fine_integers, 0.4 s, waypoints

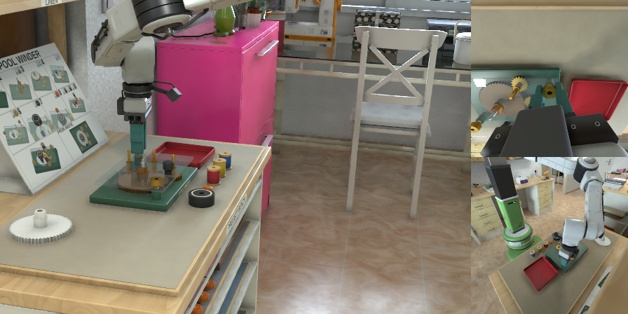R 803 -119 76, 0 0 -100, 18 -98 0, 25. Base. Camera 281 1294 554, 19 -93 -32, -98 -21 3
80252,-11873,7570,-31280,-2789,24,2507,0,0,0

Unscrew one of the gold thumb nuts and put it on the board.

80371,-11918,7640,-26874,-16261,32,7,-4,5,2
